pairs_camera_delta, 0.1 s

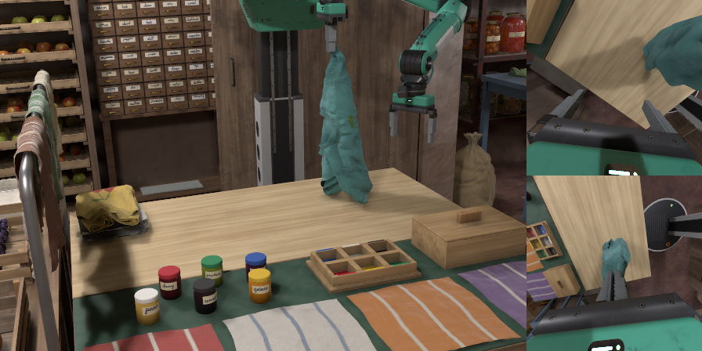R 189 -358 1730, 3 95 32, -23 -31 92, 4. L 428 -116 1785, 4 95 32, -73 -20 66, 110. Base. Camera 1462, -4 -95 -32

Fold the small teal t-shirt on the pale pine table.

R: position x=-24 y=+28 z=+2 rotation rx=+0.0 ry=-0.8 rz=-0.2 grip=+2 | L: position x=-10 y=+5 z=+0 rotation rx=+0.2 ry=+3.4 rz=+1.2 | base forward=+0 left=+0 turn_left=+0.0
